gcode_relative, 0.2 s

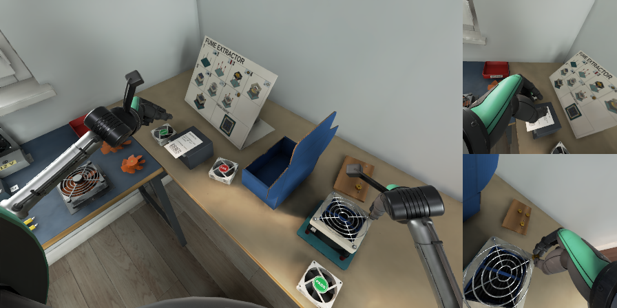R 430 -263 120, 0 0 -100, 83 -55 -1, 6, tips 13 37 124, 25 57 126, 7 60 128, -10 40 66, -21 39 59. L 523 334 247, 65 -41 -64, -54 -84 0, 8, tips 15 -31 124, 15 -63 125, 7 -44 74, -10 -40 66, -21 -39 60. Base. Head 15 48. Camera 81 20 650, 64 17 -75, 26 -97 0

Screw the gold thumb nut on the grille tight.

T1 G91 G1 X0.0 Y0.9 Z0.3 A0.1 B-0.3 C-22.7 S3.7
T1 M100 (index) -0.9 0.1 0.0
T1 M100 (middle) -0.5 -1.1 -0.6
T2 G91 G1 X0.0 Y0.0 Z0.0 A0.0 B0.0 C0.0 S7.8
